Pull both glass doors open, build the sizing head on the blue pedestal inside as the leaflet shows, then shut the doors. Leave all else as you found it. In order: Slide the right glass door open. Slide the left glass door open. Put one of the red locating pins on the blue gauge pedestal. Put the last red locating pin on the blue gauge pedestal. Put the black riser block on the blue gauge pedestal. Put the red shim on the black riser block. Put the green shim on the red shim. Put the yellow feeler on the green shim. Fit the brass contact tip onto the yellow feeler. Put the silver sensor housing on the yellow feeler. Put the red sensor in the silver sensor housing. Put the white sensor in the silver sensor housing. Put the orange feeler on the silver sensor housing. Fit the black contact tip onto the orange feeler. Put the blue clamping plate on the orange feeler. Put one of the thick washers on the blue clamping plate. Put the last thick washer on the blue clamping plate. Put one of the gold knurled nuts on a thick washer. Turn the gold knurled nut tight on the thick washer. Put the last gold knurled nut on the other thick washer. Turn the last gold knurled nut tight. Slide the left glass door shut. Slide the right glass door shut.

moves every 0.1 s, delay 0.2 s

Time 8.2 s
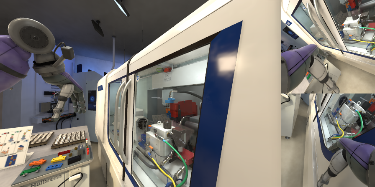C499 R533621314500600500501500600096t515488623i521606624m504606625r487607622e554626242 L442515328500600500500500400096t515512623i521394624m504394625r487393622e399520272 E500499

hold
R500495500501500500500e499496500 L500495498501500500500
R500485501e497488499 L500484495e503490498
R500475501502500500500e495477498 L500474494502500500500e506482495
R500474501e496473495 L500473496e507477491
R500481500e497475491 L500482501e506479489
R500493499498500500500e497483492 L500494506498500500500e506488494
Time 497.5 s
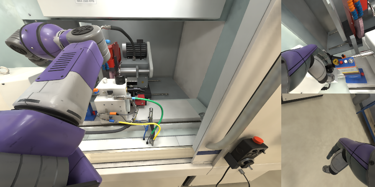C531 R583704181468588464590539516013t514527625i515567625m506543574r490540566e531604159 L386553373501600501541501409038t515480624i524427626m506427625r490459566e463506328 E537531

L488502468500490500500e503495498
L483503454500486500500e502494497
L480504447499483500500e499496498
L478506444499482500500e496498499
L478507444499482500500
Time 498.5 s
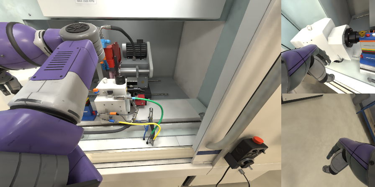C531 R584704181468588464590539516013t514527625i515567625m506543574r490540566e531604159 L369558328500600501580500441037t515479624i524427626m506427625r490459566e457505327 E537531

L478510445500484500500
L477511444500484500500
L477513444499484500500
L479514446499484500500
L481515446499483500500
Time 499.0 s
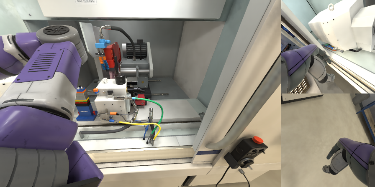C531 R584704181468588464590539516013t514527625i515567625m506543574r490540566e531604159 L357564299501600501594500467037t515479624i524427626m506427625r490459566e441507325 E537531

L484517446499483500500
L487519445500483500500
L492521444500483500500
L496522445500484500500
L501523446499484500500
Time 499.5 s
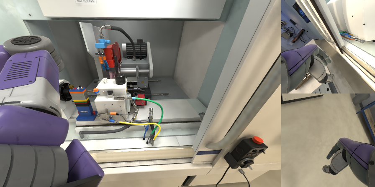C531 R584704181468588464590539516013t514527625i515567625m506543574r490540566e531604159 L350573271501600501600499496037t515479624i524427626m506427625r490459566e423514319 E537531

L504525446499485500500
L507527447499485501500
L509527448500486501500
L512528449500487500500
L515529448500487500500
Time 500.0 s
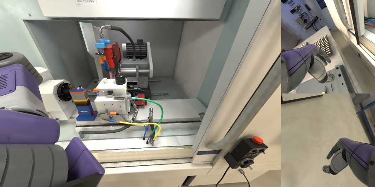C531 R584704181468588464590539516013t514527625i515567625m506543574r490540566e531604159 L352586243500600501597500523037t515479624i524427626m506427625r490459566e408524310 E537531

L517529450499487500500
L519529450499487500500
L518528454499487500500
L517526457500487500500
L514522465500489500500
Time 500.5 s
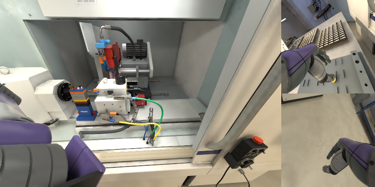C531 R584704181468588464590539516013t514527625i515567625m506543574r490540566e531604159 L361601218500600500590500544037t515479624i524427626m506427625r490459566e395538296 E537531

L511516473500492500500
L506509485
hold
hold
hold
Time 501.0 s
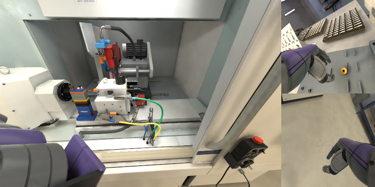C531 R584704181468588464590539516013t514527625i515567625m506543574r490540566e531604159 L365608206500600501584499555037t515479624i524427626m506427625r490459566e392546288 E537531

hold
L497512506
L493524512499500500500
L491529515
L492527512
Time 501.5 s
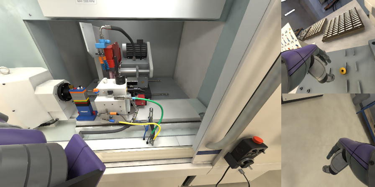C531 R584704182468588464590539516013t514527625i515567625m506543574r490540566e531604159 L364613208501600500584499555037t515479624i524427626m506427625r490459566e392546289 E537531

L495524508
L497520505
L499517503
L499515501
L500510500
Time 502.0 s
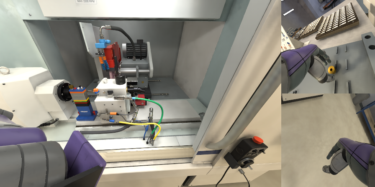C531 R584704181468588464590539516013t514527625i515567625m506543574r490540566e531604159 L361624212501600500584500555037t515479624i524427626m506427625r490459566e393547290 E537531

hold
hold
hold
Lt500496500i500506500m500505500
hold
Lt500496500i500506500m500505500
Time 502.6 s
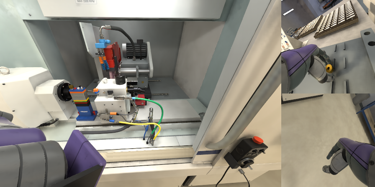C531 R584704181468588464590539516013t514527625i515567625m506543574r490540566e531604159 L361627212500600500584500555035t515478624i524428626m506428625r490459566e393549289 E537531

Lt499497500i500506500m500505500
Lt499497500i500506500m500505500
Lt500497500i500506500m500505500
Lt500496500i500501499m500505500
Lt500498500i500503499m500501499
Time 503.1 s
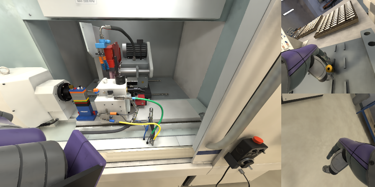C531 R584704181468588464590539516013t514527625i515567625m506543574r490540566e531604159 L361627212500600500584500555022t515474624i524437626m506436626r490459566e393549289 E537531

Lt501492498i499505498m500503498r500500498
Lt501487496i499508498m500505497r500500497
Lt501485496m500506498
Li499508498m499507498r500500497
Lr500500497
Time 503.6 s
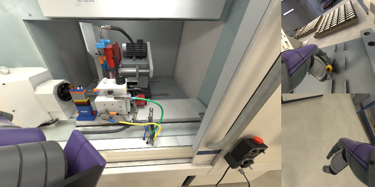C531 R584704181468588464590539516013t514527625i515567625m506543574r490540566e531604159 L361627212500600500584500555020t515472624i524439625m507437625r490459563e393549289 E537531

hold
Lm500507497r500500497
L500493500
L500481500
L499466501r500499498
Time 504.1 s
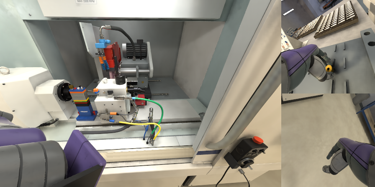C531 R584704181468588464590539516013t514527625i515567625m506543574r490540566e531604159 L361626212501600500584500555019t515472624i524440625m506437625r490459559e393548290 E537531

L500453503
L497450513500502500500
L493458528500505500500t502486496r500499498
L489466541500508500500
L486471549500510500500
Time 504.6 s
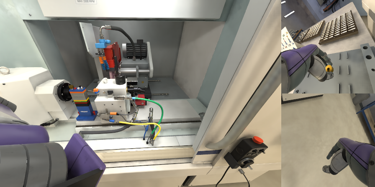C531 R584704182468588464590539516013t514527625i515567625m506543574r490540566e531604159 L360605218500600500585500552019t515472624i524440625m506437625r490458557e396538297 E537531

L487475550500511500500
L486476552500511500500
L487476551500510500500e528468522
L488475553501510500500
L491476552501510500500
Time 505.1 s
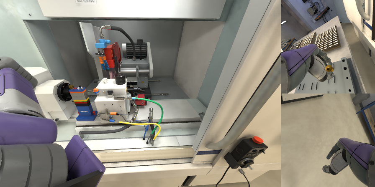C531 R584704181468588464590539516013t514527625i515567625m506543574r490540566e531604159 L353592244500600499593501536019t515472624i524439625m506437625r490458556e410521311 E537531

L493477552500511500500
L497477553500511500500
L501478555500511500500
L505480554501511500500
L508481554501512500500
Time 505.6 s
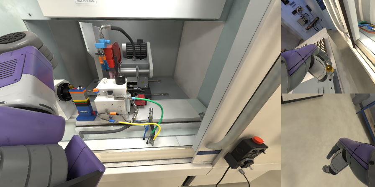C531 R584704181468588464590539516013t514527625i515567625m506543574r490540566e531604159 L350580271499600499598501518019t515472624i524439625m506437625r490458556e427509319 E537531

L512482553500512499500
L517483553500511499500
L521484551500511500500
L524486550500511500500e540490504
L526487549500511500500
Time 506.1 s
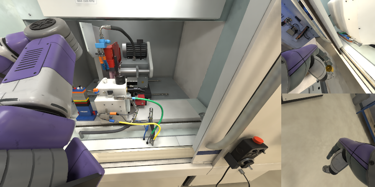C531 R584704181468588464590539516013t514527625i515567625m506543574r490540566e531604159 L357570298499600500600501497019t515472624i524439625m506437625r490458556e447502324 E537531

L528488549501511500500
L529489550501512499500
L528491550500512499500
L527491551500512500500
L527491550500512500500e528502498
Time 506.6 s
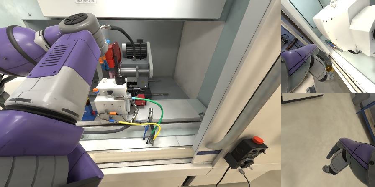C531 R583704181468588464590539516013t514527625i515567625m506543574r490540566e531604159 L371565324500600500597500477019t515472624i524439625m506437625r490458556e466501325 E537531

L527492552501513500500e524501497
L526493551501513500500e519501497
L526493552500514500500e516503498
L526493552500514499500e512504499
L525494552501513499500e508505500
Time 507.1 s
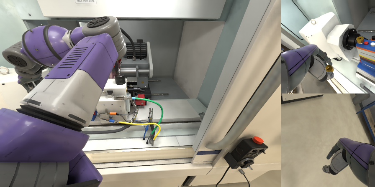C531 R584704181468588464590539516013t514527625i515567625m506543574r490540566e531604159 L385561350499600500590501456019t515472624i524439625m506437625r490458556e478503324 E537531

L524495552501513500500e504506502
L524496552500513500500e503506502
L522496548500512500500e500507503
L519497541501510500500e497505503
L514498532501508500500
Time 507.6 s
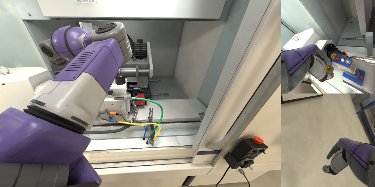C531 R583704181468588464590539516013t514527625i515567625m506543574r490540566e531604159 L398558377500600499577500436019t515472624i524439625m506437625r490458556e480506325 E537531

L509498521501506500500
L505499510t500486497i498507498r500499500
hold
L500500500
hold
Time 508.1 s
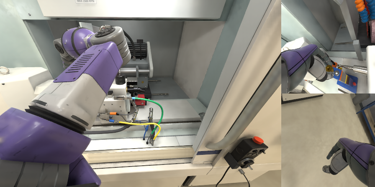C531 R584704181468588464590539516013t514527625i515567625m506543574r490540566e531604159 L402558386499600500571501430019t515472624i524439626m506437625r490457556e479508326 E537531

L500503501
L500511502
L499516502
L499515502499500500500
L499510501
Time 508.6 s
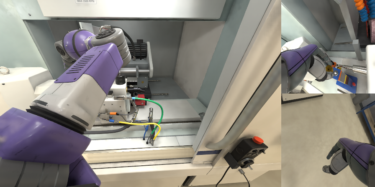C531 R583704181468588464590539516013t514527625i515567625m506543574r490540566e531604159 L402561387500600501571501430019t514472624i524439626m506437625r490457556e479509327 E537531

hold
hold
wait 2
L501500501
hold
L501502500
